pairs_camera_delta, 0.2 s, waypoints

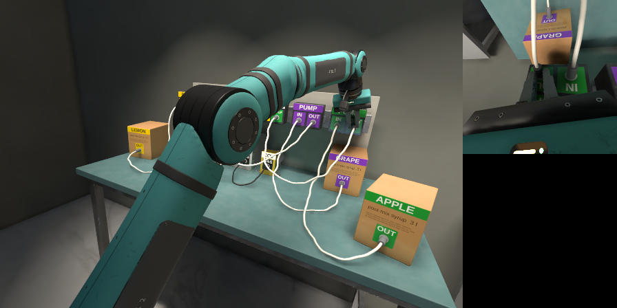R 442 -108 839, 37 74 56, -87 5 50, 13. Base. Camera 1198, 6 -95 -31

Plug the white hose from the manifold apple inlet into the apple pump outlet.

rotation rx=-0.4 ry=-0.1 rz=+0.3 grip=+13 | base forward=-1 left=+0 turn_left=+0.0
